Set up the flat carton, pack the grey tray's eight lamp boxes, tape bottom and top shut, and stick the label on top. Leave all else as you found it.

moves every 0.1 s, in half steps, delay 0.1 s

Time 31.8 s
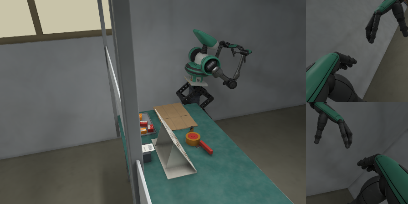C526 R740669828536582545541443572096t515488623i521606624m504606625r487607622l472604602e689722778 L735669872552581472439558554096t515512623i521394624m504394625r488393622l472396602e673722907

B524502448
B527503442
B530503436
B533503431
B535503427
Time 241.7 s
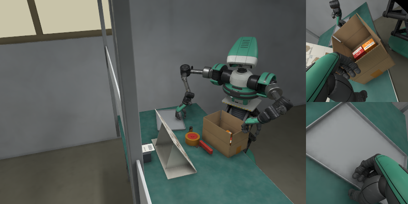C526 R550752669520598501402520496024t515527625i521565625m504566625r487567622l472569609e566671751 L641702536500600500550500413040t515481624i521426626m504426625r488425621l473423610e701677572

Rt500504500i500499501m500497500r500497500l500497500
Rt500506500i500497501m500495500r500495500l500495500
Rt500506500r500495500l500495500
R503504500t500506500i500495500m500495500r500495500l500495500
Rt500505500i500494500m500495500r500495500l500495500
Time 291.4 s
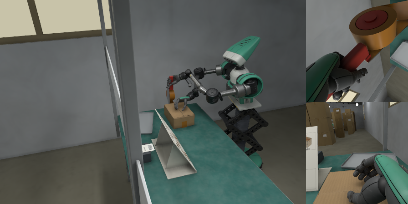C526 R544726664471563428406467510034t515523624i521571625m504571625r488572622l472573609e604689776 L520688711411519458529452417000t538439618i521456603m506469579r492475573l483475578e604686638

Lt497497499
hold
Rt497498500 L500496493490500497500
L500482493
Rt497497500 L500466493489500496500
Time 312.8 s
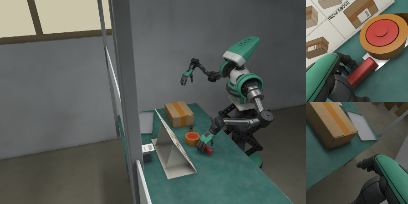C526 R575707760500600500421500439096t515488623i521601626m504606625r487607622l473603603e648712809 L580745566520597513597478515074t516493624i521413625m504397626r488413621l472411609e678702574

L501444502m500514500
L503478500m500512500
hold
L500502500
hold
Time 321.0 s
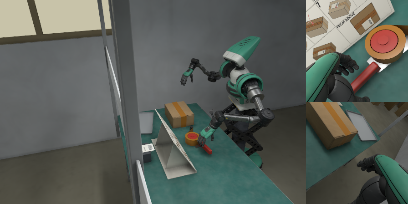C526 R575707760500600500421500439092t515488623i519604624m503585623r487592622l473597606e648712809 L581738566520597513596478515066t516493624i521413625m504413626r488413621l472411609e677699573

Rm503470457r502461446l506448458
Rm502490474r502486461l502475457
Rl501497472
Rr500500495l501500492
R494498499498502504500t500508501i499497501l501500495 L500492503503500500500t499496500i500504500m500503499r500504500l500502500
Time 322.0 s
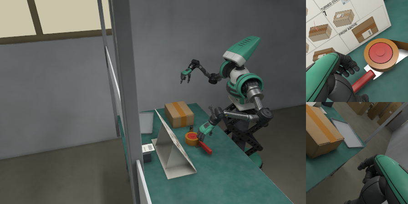C526 R563703759475596488419472449047t515506624i515592626m506543575r490540566l479539560e652721803 L578728573520593533595474516054t515487624i521419625m504419625r488419621l472416609e672697572

R430480497477518549500t500515500i500490500 L471484551550486498500t500497500i500502500m500501500
R430482497477520549500t500512500i500490500 L471484551549484499500t501488499i500507500m500505500
R432484498476520548500t500509500i500490500 L474482552549484499500t500507501i500496501m500500501
R432484498476520548500t500506500i500489500 L474482552549484499500
R438486496478518544500t500501500i500494500 L474484552549484499500
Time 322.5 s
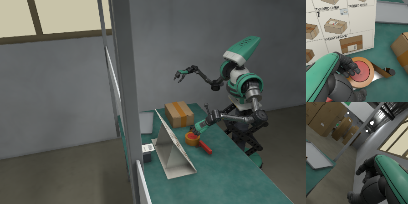C526 R544698758436573477432432472022t515523624i515576626m506543575r490540566l479539560e654734787 L570722588514569571593465515042t516479624i521424626m504422625r488420621l472418609e665704576

R462492499487510530500t500502500i500493500 L472486553549484499500e487534520
R486498498t501504499i501493499m500500499l500500499 L473486555550484498500
R498500501500502503500t501515496i502483496m500500497r500500498l500500498 L474484556550486498500
Rt500503499i500494499m499500500r501500500l500500499 L476484555549486499500
Rt500497501i499503501m500500501r500500501l500500501 L474486556548484497500
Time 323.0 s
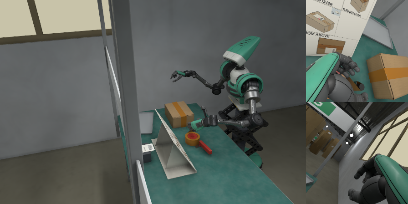C526 R537696757423560476443420482004t515533623i516561624m507543573r490540565l479539559e654736782 L563717603504532595590458510050t515485624i521421626m504421625r488420621l472418609e662714582

Rl500500501 L474488556548484497500
L476486558549484499500
L478486554544486500500
Rt500499500 L487492532529492499500
L496498511
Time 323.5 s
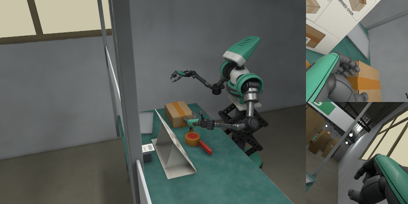C526 R537696757423560476443420482013t515527624i515567626m507543574r490540566l478539560e654736782 L556711617492492599588454504050t515485624i521421626m504421625r488420621l472418609e662725592

hold
hold
hold
B500503500
B500509501
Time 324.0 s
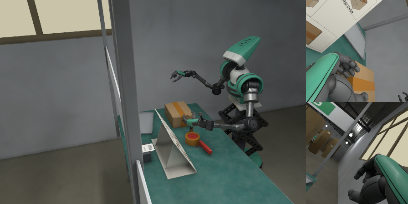C526 R537696757423559476443420482014t515527624i515567626m507543574r490540566l478539560e654736782 L556711617491490599588453503050t515485624i521421626m504421625r488420621l472418609e662725592

B499516503
B499522504
B498527505
B498533506
B498538508
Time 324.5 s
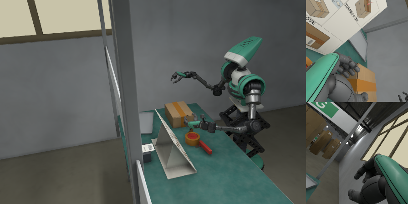C526 R537696745424560475444420481014t515527624i515567626m507543574r490540566l478539560e654736769 L558711605490490599588453504050t515485624i521421626m504421625r488420621l472418609e665725579

B498543508
B497548509
B497553510
B497556511
B497559511
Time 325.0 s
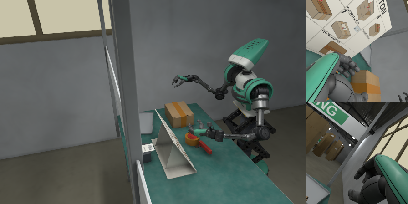C526 R538696720424559473444420480014t515527624i515567626m507543574r490540566l478539560e654736749 L563711581487490599588453507050t515485624i521421626m504421625r488420621l472418609e670725559

B496562511
B496564512
B496565512
B496566512
B496566512
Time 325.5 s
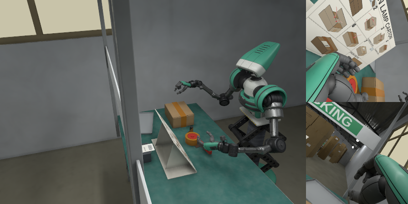C526 R541696678426559469445420477014t515527624i515567626m507543574r490540566l478539560e656736709 L572711540483490598588453511050t515485624i521421626m504421625r488420621l472418609e682725520

B496565513
B496564513
B496563512
B497560511
B497557511
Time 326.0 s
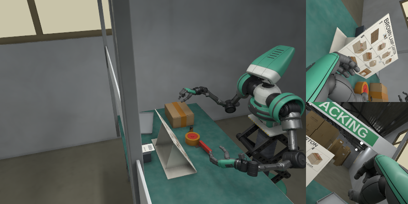C526 R546696638427560466446420474014t515527624i515567626m507543574r490540566l478539560e659736675 L583711502479490597587453514050t515485624i521421626m504421625r488420621l472418609e693725488

B497554510
B497551509
B498546508
B498541508
B498535507
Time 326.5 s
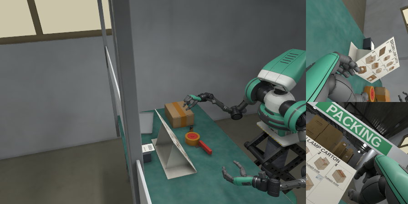C526 R551696607428559464447420473014t515527624i515567626m507543574r490540566l478539560e662736649 L592711472475490596587453517050t515485624i521421626m504421625r488420621l472418609e702725463

B498530506
B499524505
B499519503
B499512502
B499506501
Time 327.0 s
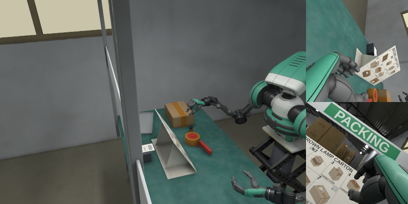C526 R553696592429560463448420472014t515527624i515567626m507543574r490540566l478539560e664736637 L598711458474490596586453519050t515485624i521421626m504421625r488420621l472418609e707725452

hold
hold
hold
hold
hold
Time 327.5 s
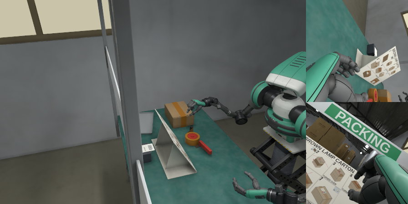C526 R554696591429559462448420472014t515527624i515567626m507543574r490540566l478539560e664736637 L598711457474490596586453519050t515485624i521421626m504421625r488420621l472418609e707725451

R500498500 L500498500
R501498502e494506499 L501496502e500504497
R501498502e490512500 Le499510496
R500498500e486518501 L500498500e500516493
Re481520501 Le498520491
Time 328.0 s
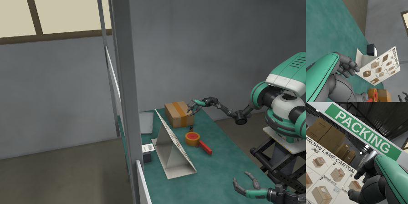C526 R554696591429560462448420472014t515527624i515567626m507543574r490540566l478539560e663738637 L598711457473490596586453519050t515485624i521421626m504421625r488420621l472418609e707727450

R502496499e476524501 Le497524490
Re473530500 L500496500e496528488
Re467532502 Le495530486
R500496500e464534505 Le494532485
Re461534504 L500496500e493536483
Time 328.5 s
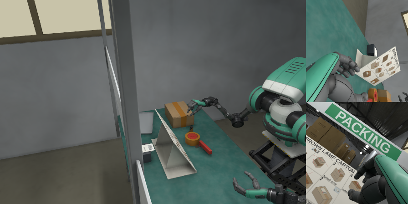C526 R554696591429560462447420472014t515527624i515567626m507543574r490540566l478539560e655746637 L598711457473491596586453519050t515485624i521421626m504421625r488420621l472418609e706734447

Re458534504 L500494500501500502500e493536483
Re456534505 Le491536482
Re455532506 Le490536483
Re453530507 Le489536481
Re453528507 Le487534482
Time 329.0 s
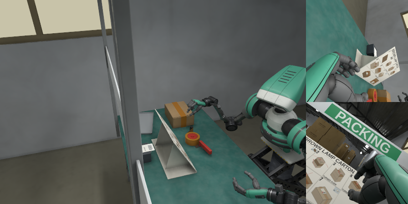C526 R554695591429560463448420472014t515527624i515567626m507543574r490540566l478539560e644754639 L598711457473490596586453519050t515485624i521421626m504421625r488420621l472418609e704743443

R501498502e453528507 Le487534482
R503498500e452526508 L502496499e486534481
Re450526510 Le486534481
R495500504500500500500 L490528503 B501500500
R494508499
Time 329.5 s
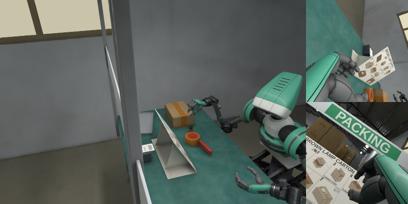C526 R555694592429559462448419472014t515526624i515567626m507543574r490540566l478539560e639757639 L601700458474491596588457520050t515485624i521421626m504421625r488420621l472418609e702744439

R494512495
hold
hold
hold
hold
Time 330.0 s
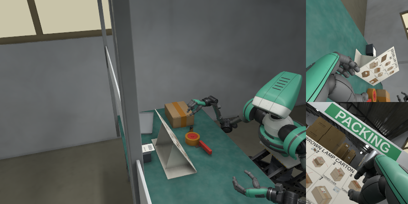C526 R554695592429560463447420472014t515526624i515567626m507543574r490540566l478539560e639757639 L598710458474490596586453519050t515485624i521421626m504421625r488420621l472418609e702747441

hold
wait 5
R500500497e531442606
Re564360694
Re581286704
Re562314628
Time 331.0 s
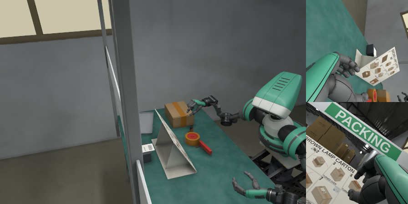C526 R553696592429560464447420472014t515526624i515567626m507543574r490540566l478539560e648734668 L598711457473490596586453519050t515485624i521421626m504421625r488420621l472418609e702747441

R502500493
hold
hold
hold
hold
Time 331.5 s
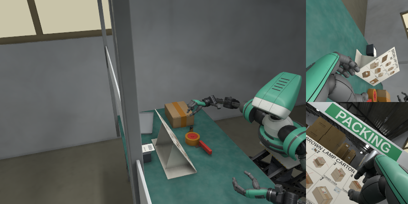C526 R553696591429560463447420472014t515526624i515567626m507543574r490540566l478539560e652722674 L598711457473490596586453519050t515485624i521421626m504421625r488420621l472418609e702747441

Le513484490
Le529462476
Le541442467
L502500499e538436467
Le536432471
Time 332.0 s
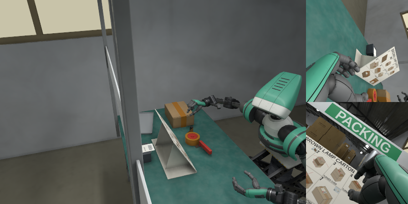C526 R553696591429560463447420472014t515526624i515567626m507543574r490540566l478539560e652722674 L598711457474490596586453519050t515485624i521421626m504421625r488420621l472418609e707740437

Le528434474
Le523434478
L499500498497498500500e518448484
Le507472492
L500500500500500500500
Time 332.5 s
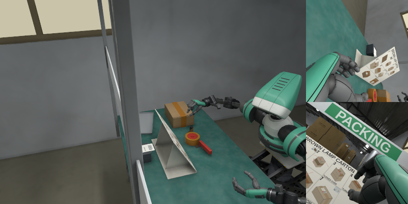C526 R553696591429560463447420472014t515526624i515567626m507543574r490540566l478539560e652722674 L598711457473490596586453519050t515485624i521421626m504421625r488420621l472418609e714724431

hold
hold
hold
hold
Le495524506
Le488542511
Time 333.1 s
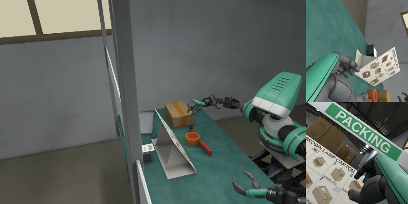C526 R554696591429560463447420472014t515526624i515567626m507543574r490540566l478539560e652722674 L598711457473490596586453519050t515485624i521421626m504421625r488420621l472418609e714723430

Le485544513
hold
L501498502
hold
hold
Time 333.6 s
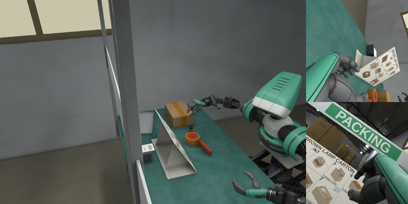C526 R554696591429560463447420472014t515526624i515567626m507543574r490540566l478539560e652722674 L598711457473490596586453519050t515485624i521421626m504421625r488420621l472418609e712730432

hold
L470474497503496498500
L442448493506492495500
L430434489507490492500e439454481
L432436488507488492500e425490496
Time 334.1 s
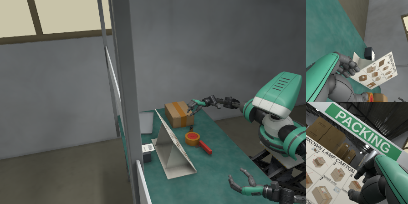C526 R554696592429560463447420472014t515526624i515567626m507543574r490540566l478539560e652722674 L588703456470488595584450521050t515485624i521421626m504421625r488420621l472418609e704723429

L428434491507488492500e410510507
L421430491510488493500
L412430495510488493500
L403440507507488492500
L402462522505490494500
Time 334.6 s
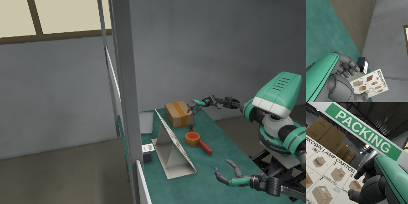C526 R554696591429560463447420472014t515526624i515567626m507543574r490540566l478539560e652722674 L567686454460485590578443525050t515485624i521421626m504421625r488420621l472418609e679722432

L412502545500496497500
L425544563498502501500
L443572572495504504500
L456586572494506505500
L463588572493508508500
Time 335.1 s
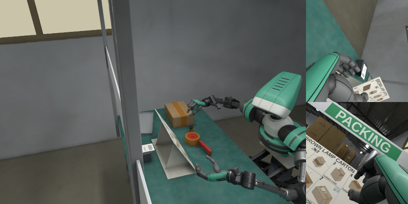C526 R553696591429560463447420472014t515526624i515567626m507543574r490540566l478539560e652722674 L549697469462486592580445525050t515485624i521421626m504421625r488420621l472418609e665727440

L463588572493508508500
L465588573492508506500
L465588573492508506500e475530536
L467584577492508506500
L471574571495506504500
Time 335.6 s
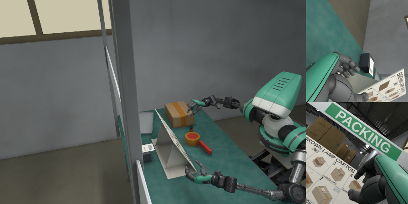C526 R553696591429560463447420472014t515526624i515567626m507543574r490540566l478539560e652722674 L541717486470490595584451522050t515485624i521421626m504421625r488420621l472418609e660735448

L484544546
L495516516498500501500
hold
hold
hold
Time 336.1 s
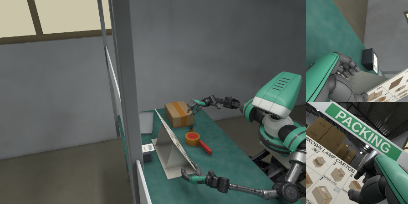C526 R554696591429560463447420472014t515526624i515567626m507543574r490540566l478539560e652722674 L538725494472491595586453521050t515485624i521421626m504421625r488420621l472418609e656738453

hold
L502498499
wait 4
L500498500e503488488
Le503476478
Le505472476
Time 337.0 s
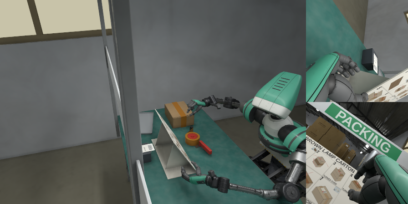C526 R553696591429560463447420472014t515526624i515567626m507543574r490540566l478539560e652722674 L538725494472491595586453521050t515485624i521421626m504421625r488420621l472418609e657736451

L502498499
hold
hold
hold
L501496529
L503494558501500502500
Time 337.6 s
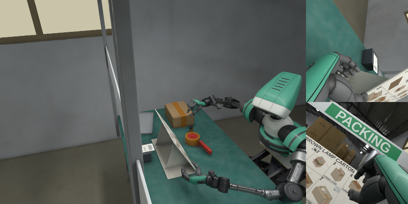C526 R553696591429560463447420472014t515526624i515567626m507543574r490540566l478539560e652722674 L538725494472491595586453521050t515485624i521421626m504421625r488420621l472418609e657734450

L500494564e492498506
L495498554e488494507
L490496547
L490500544
L493498528
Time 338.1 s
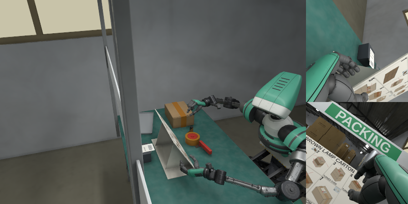C526 R553696591429560463447420472014t515526624i515567626m507543574r490540566l478539560e652722674 L537724509472490595586453521050t515485624i521421626m504421625r488420621l472418609e654734452

L498498511
hold
hold
Lt500497500i500503500m500503500r500503500l500502500
Lt500495500i500505500m500505500r500505500l500504500
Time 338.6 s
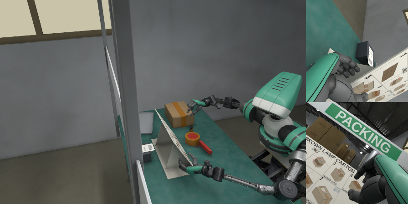C526 R554696591429560463447420472014t515526624i515567626m507543574r490540566l478539560e652722674 L537724511472490595586453521050t515485624i521421626m504421625r488420621l472418609e654734453

Lt499495500i500506500m500505500l500504500
Lt499495500i500506500m500505500r500505500l500504500
Lt500496500i500506500m500505500r500505500l500504500
Lt500496500i500506500m500505500r500505500l500504500
Lt500496500i500507500m500505500r500505500l500504500
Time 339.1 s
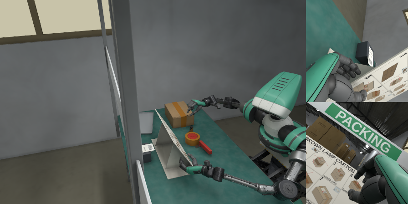C526 R553696591429560463447420472014t515526624i515567626m507543574r490540566l478539560e652722674 L537724511472490595586453521033t515478624i520431626m504430625r488429621l472425609e654734453

Lt500496500i501507500m500505500r500505500l500505500
Lt500496500i501507500m500505500r500505500l500505500
Lt500495500i500507500m500506500r500505500l500505500
Lt500495500i500507500m500506500r500505500l500505500
Lt500495500i500507500m500506500r500505500l500505500
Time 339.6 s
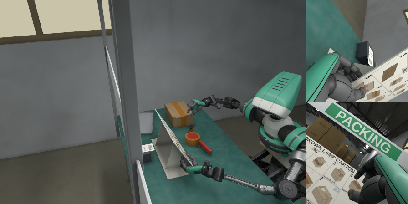C526 R553696591429560463447420472014t515526624i515567626m507543574r490540566l478539560e652722674 L537724511472490595586453521017t515472625i521441626m504438626r488436621l472432609e654734453

Lt500495500i500507500m500506500r500505500l500505500
Lt500495500i500506499m500506500r500505500l500506500
Lt500495500m500506500r500505500l500506500
Lt500495500m500506500r500505500l500506500
Lt500495500r500505500l500506500
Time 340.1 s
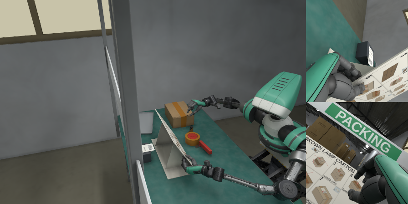C526 R553696591429560463447420472014t515526624i515567626m507543574r490540566l478539560e652722674 L537724511472490595586453521003t515465625i521448626m504447626r488444622l472441609e654734453

Lt500498499m500501499r500506500l500507500
Lt500494498i499504499m500501499r500508500l501509500
Lt501489496i499507497m500503498
Lt501486495i499509496r500504499
L502500499
